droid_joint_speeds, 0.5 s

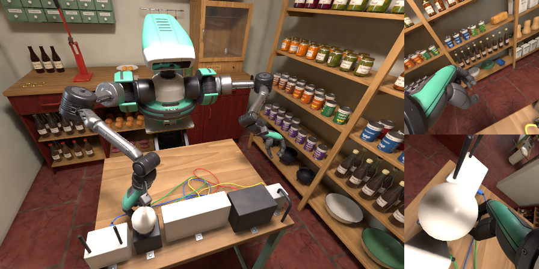R joints 120 29 -122 80 -81 84 -42, 580 -180 49, 3 34 -94, -4 -94 -34, 6, tips 15 36 124, 23 58 125, 7 56 125, -10 43 56, -22 42 51. L joints 129 73 -125 123 -132 103 -43, 481 409 108, 31 16 -94, -6 -98 -19, 23, tips 15 -27 125, 24 -66 126, 6 -66 125, -10 -40 66, -21 -39 59. Torso joints 207. Base. Camera 980 -131 658, -77 28 -58, 30 95 5

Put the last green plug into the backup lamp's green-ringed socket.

[0.05, 0.07, -0.03, 0.21, -0.09, -0.08, 0.25, 0.88, -0.002, -0.038, 0.012, 0.003, 0.023, 0.006, 0.001, 0.023, 0.009, 0.000, 0.000, 0.000, 0.000, 0.000, 0.000, 0.00, 0.01, 0.00, 0.01, 0.00, 0.00, 0.00, 0.76, 0.000, 0.000, 0.000, 0.000, 0.000, 0.000, 0.000, 0.000, 0.000, 0.000, 0.000, 0.000, 0.000, 0.000, 0.000, 0.000, 0.000, 0.000, 0.000]
